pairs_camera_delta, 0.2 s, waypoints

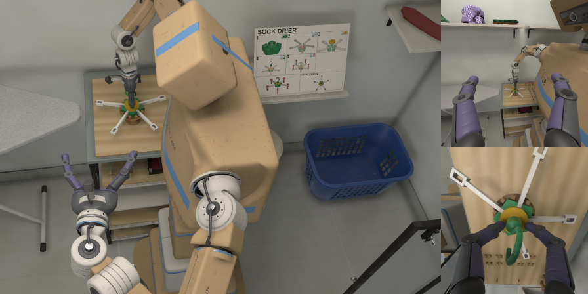R -343 -181 1838, -9 57 82, -18 -82 55, 34, tips 0 -25 146, 0 25 146. L -267 24 1047, -7 -78 62, 100 -4 7, 126, tips 0 75 146, 0 -74 147. Base. Camera 1567, 9 -57 -82

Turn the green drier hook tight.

R: position x=+0 y=+0 z=+0 rotation rx=-0.1 ry=+0.4 rz=+0.5 grip=-7 thumb thumb_x=+0 thumb_y=+5 thumb_z=+0 index index_x=+0 index_y=-4 index_z=+0 | L: position x=+0 y=+1 z=-1 rotation rx=+0.0 ry=+0.0 rz=+0.0 | base forward=+0 left=+0 turn_left=+0.0
